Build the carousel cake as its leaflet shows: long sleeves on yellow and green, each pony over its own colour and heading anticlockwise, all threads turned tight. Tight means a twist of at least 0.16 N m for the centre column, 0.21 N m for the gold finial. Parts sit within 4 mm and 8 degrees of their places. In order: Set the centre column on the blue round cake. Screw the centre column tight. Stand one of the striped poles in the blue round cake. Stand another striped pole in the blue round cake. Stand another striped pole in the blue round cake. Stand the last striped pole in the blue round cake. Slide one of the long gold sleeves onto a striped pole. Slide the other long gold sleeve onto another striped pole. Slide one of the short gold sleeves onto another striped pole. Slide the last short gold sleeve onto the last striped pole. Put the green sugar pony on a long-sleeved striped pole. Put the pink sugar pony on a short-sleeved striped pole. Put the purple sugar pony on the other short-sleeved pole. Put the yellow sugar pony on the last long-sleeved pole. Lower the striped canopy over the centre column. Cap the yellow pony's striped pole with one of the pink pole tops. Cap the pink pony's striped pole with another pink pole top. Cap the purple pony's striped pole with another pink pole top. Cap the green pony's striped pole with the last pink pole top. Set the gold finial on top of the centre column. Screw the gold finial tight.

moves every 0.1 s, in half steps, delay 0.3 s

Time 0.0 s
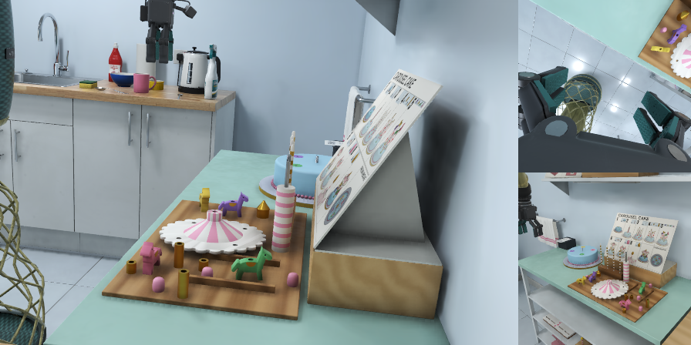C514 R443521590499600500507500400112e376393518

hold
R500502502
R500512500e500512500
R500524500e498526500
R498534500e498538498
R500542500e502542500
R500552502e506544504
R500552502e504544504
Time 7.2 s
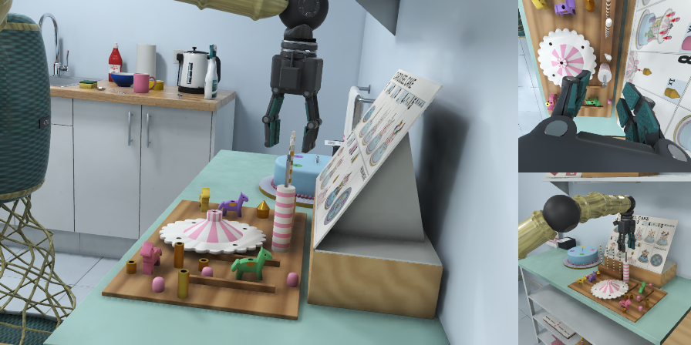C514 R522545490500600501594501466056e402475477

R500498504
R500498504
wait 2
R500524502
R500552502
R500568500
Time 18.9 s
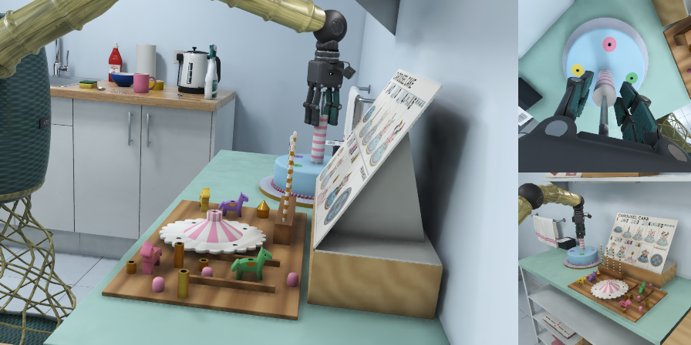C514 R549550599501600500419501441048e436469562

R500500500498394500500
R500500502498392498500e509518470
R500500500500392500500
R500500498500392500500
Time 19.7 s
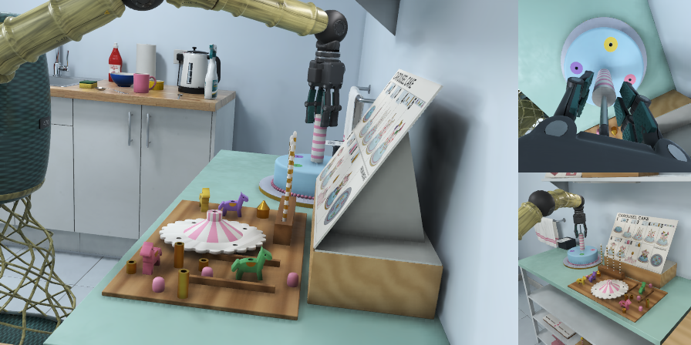C514 R549550599500600500565500424048e440477550

R500500498498394500500
R498498502498396500500e508522484
R500500502500398500500
R502502498500398500500
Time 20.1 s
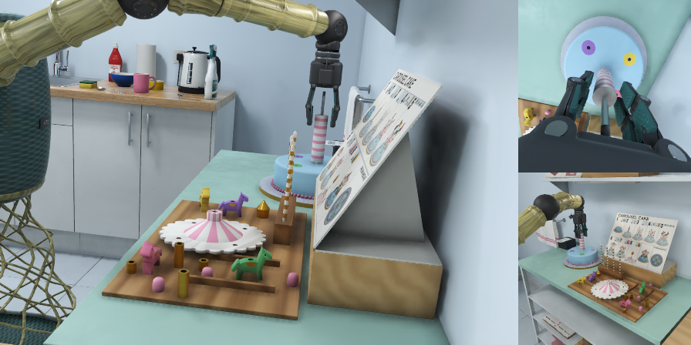C514 R549550599501600500600499506048e442482544

R500500500498396500500e508520486
R498500502498396500500
R500500502500398500500
R500502498500398500500
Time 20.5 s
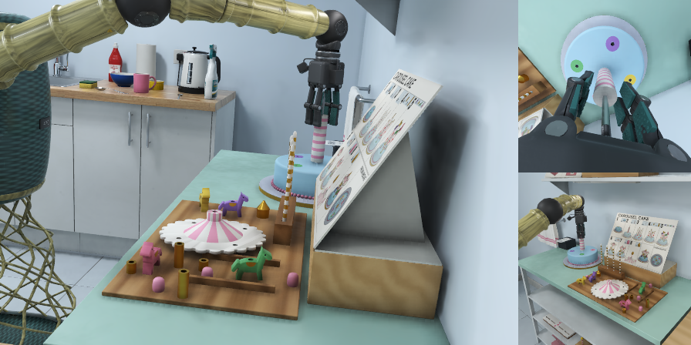C514 R549550599501600500566499575048e444487541

R498500500498424500500e504516492
R498498500498466500500
hold
R500498500500500500460
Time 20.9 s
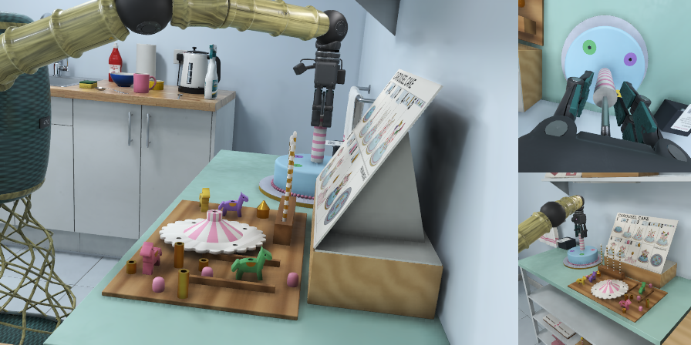C514 R549550599500600501503499600048e444489539

R500500502500500500460
R500500502500500500460
R500500498500502500468
hold
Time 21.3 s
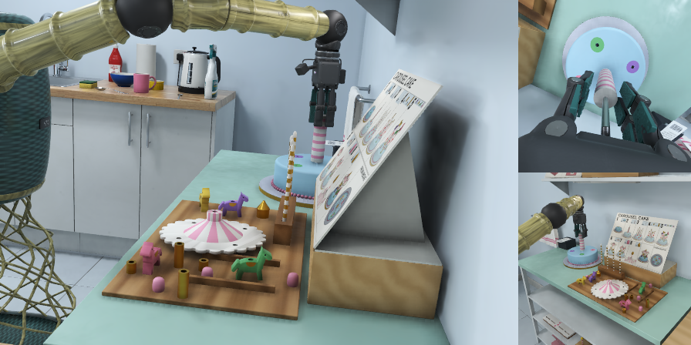C514 R549550599500600500488500599047e445490539

hold
R500500500500544500500
R500500500500588500500
R500500500502604500500e496484508
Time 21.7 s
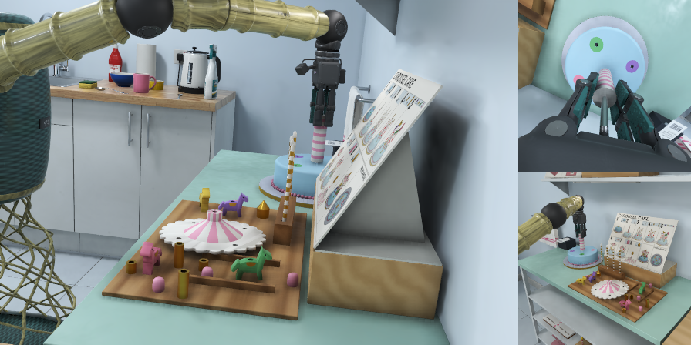C514 R549550599500600500488500599031e445490539

R500500500502606500500
R500500498502606500500
R500500500502606498500e494482508
R500500500500604498500
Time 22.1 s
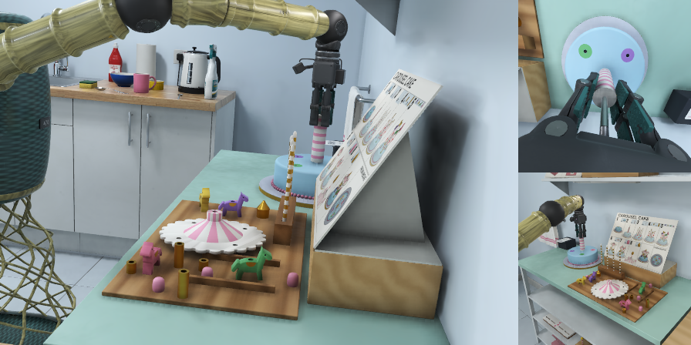C514 R549550599500600500540500592031e444488541

R500500498500604498500
R500500500500606498500e492480512
R500500500500606498500
R500500500500604498500
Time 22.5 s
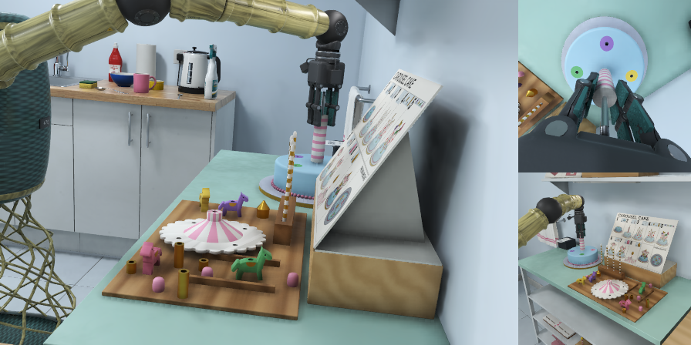C514 R549550600500600500594500535031e443484544

R500500500500604498500
R500500500500606500500e492482520
R500500500500606500500
R500500500500604500500
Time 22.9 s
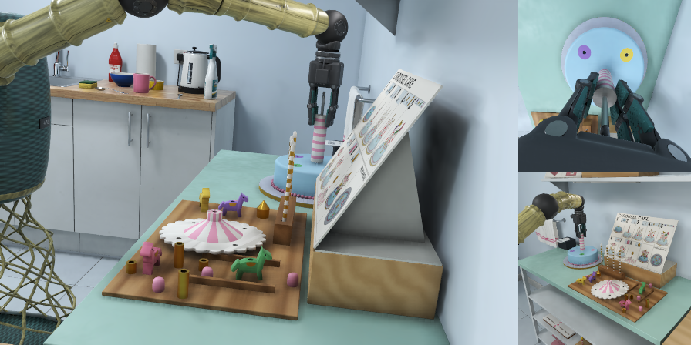C514 R549550599500600501586500449031e441478548

R500500500500604500500e492484522
R500500500500606500500
R500500500500606500500
R500500500500604500500
